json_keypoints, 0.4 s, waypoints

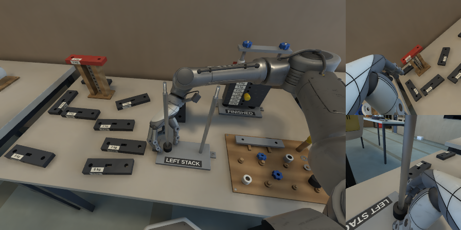R 417 -49 34, -48 -9 -87, -21 98 1, 46, tips 13 20 134, 26 82 136, 7 82 135, -11 43 71. L 533 420 373, 0 0 -100, -91 42 0, 104, tips 9 10 133, 25 -112 135, 6 -113 135, -11 -113 131. Base. Head -11 47. Camera 133 -14 501, 67 -13 -73, -19 -98 0
{"right": {"points": [474.3, -38.6, 138.7, 423.8, -81.3, 33.3, 410.2, -16.9, 34.2], "thumb": [13.5, 19.7, 134.2], "index": [25.8, 81.6, 135.6], "middle": [6.9, 81.7, 135.3], "ring": [-10.7, 43.2, 71.4]}, "left": {"points": [532.4, 421.0, 493.3, 476.5, 446.7, 373.1, 588.6, 394.2, 373.4], "thumb": [8.8, 10.0, 133.1], "index": [24.9, -112.4, 134.8], "middle": [6.5, -112.6, 135.3], "ring": [-11.3, -113.2, 131.3]}, "base": [0.0, 0.0, 0.000], "head": [-0.192, 0.822]}

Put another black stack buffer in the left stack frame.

{"right": {"points": [472.8, -54.2, 294.3, 414.7, -82.0, 187.9, 418.4, -16.6, 189.0], "thumb": [13.8, 19.6, 134.2], "index": [25.8, 81.5, 135.6], "middle": [6.9, 81.8, 135.2], "ring": [-10.7, 43.5, 71.1]}, "left": {"points": [532.3, 420.8, 493.4, 476.4, 446.6, 373.2, 588.4, 394.1, 373.6]}}
